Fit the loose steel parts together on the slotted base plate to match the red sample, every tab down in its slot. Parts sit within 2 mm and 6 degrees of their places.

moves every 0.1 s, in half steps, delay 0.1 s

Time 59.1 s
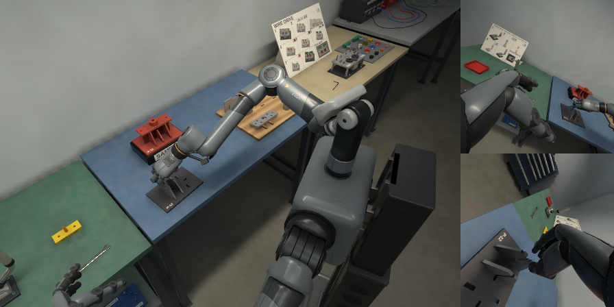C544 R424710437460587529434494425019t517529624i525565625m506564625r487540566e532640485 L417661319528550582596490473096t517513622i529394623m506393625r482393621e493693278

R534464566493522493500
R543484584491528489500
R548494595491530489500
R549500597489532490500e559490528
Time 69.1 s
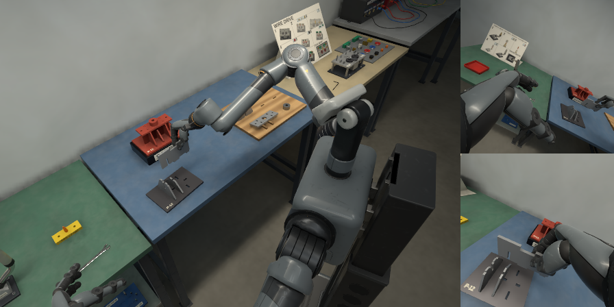C544 R438692457474594480426494567000t517537623i524553625m506553624r486543557e549627491 L417661319528550582596490473096t517513622i529394623m506393625r482393621e493692278

R488552470
R497546492
R502528499
R503510501
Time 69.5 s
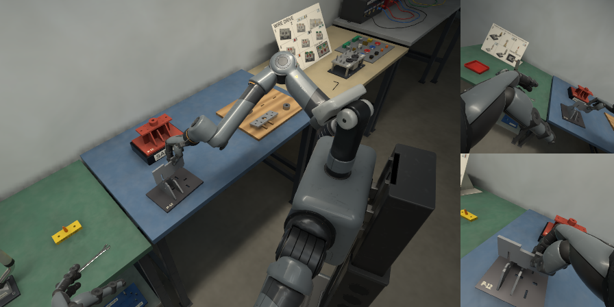C544 R434702448473594479426494567000t517537623i524553625m506553624r486543557e540631488 L417661319528550582596490473096t517513622i529394623m506393625r482393621e493692278

hold
hold
hold
hold
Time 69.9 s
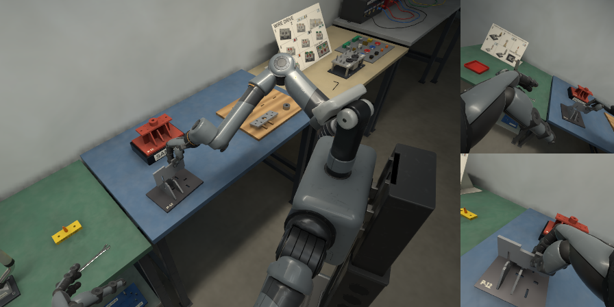C544 R434704448473594479426494567000t517537623i524553625m506553624r486543557e539633488 L417661319528550582596490473096t517513622i529394623m506393625r482393621e493692278

hold
R503496501
R502496503
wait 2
R502498499
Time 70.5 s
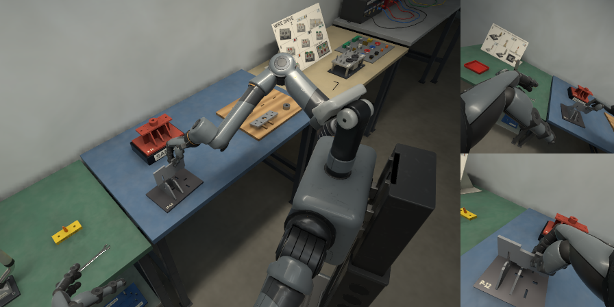C544 R434704449473594478426494567000t517537623i524553625m506553624r486543557e540633488 L417661319528550582596490473096t517513622i529394623m506393625r482393621e493692278

hold
R502498499501500502500
R502498499502498503500
R503502501
R503508501
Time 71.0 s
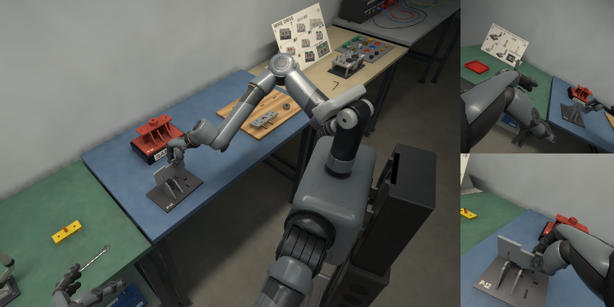C544 R434705449472594479426493566000t517537623i524553625m506553624r486543557e540633488 L417661319528550582596490473096t517513622i529394623m506393625r482393621e493692278

R501512502501500502500
R500512500
R502514499e496504498
R502518499m500485492e494506499
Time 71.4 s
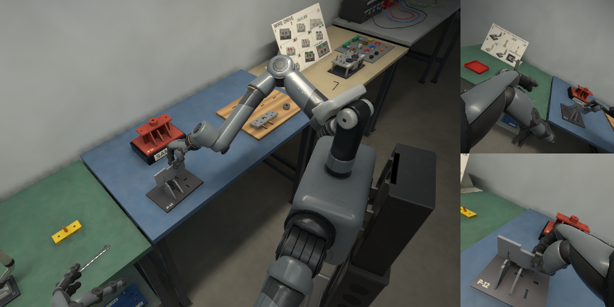C544 R434708449472594480426492566000t517537623i524553625m506553624r486543557e539635489 L417661319528550582596490473096t517513622i529394623m506393625r482393621e493692278

R502516499e496508501
R502512499
R501506502
hold
